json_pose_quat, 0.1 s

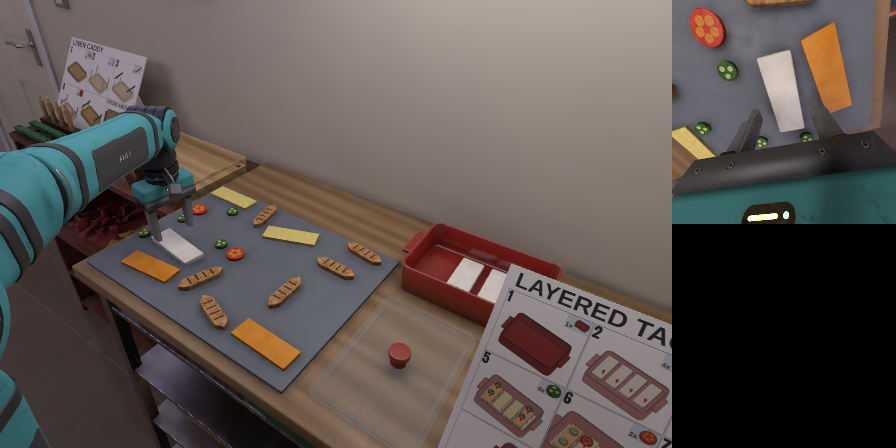R 370 461 65, 0 0 -100, -97 -24 0, 64. Camera 208 -360 620, 48 67 -57, 82 -56 3
{"arm": {"position": [0.370, 0.461, 0.065], "rotation": [0.001, -0.787, 0.617, -0.001], "gripper": 0.064}}

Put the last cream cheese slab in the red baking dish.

{"arm": {"position": [0.369, 0.461, 0.048]}}
